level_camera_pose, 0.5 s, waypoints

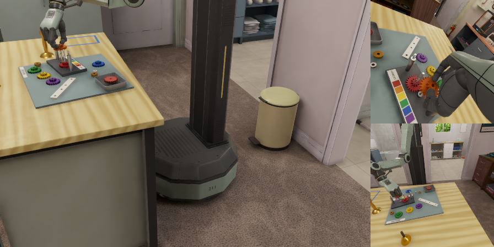R -566 572 1586, 6 100 -2, -29 0 -96, 12, tips 22 34 129, 24 76 131, 8 54 76, -14 52 67. Base. Camera 1418, 1 52 85, 100 -2 0
R358643647506600498471500404012t500500500i500500500m500500500r500500500 B500500500

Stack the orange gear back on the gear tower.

R359651647506600498471500404000t501508497i502490496m500499501
